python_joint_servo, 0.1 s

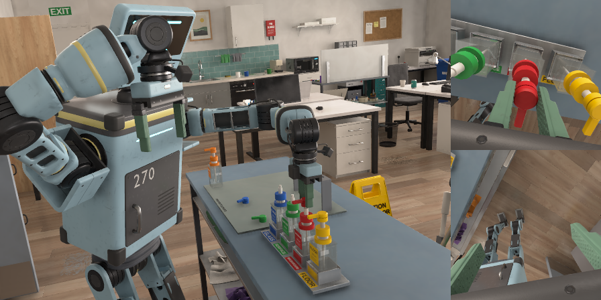R joints 146 50 -96 101 -55 111 -124, 361 -269 1335, 0 0 -100, 0 -100 0, 110. L joints 103 26 -91 82 -88 91 -80, 524 134 1056, 0 0 -100, 70 -71 0, 27. Torso joints 506. Base. Camera 886 -922 1515, -49 84 -25, 87 48 -9
right.servo_j([2.543, 0.871, -1.682, 1.760, -0.959, 1.945, -2.160])
right.gripper.move(0.110)
left.servo_j([1.795, 0.451, -1.587, 1.424, -1.532, 1.581, -1.392])
left.gripper.move(0.027)
torso.move(0.506)
base.move(0.000, 0.000, 0.000)

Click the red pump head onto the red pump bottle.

left.servo_j([1.791, 0.452, -1.588, 1.424, -1.535, 1.578, -1.392])
left.gripper.move(0.001)
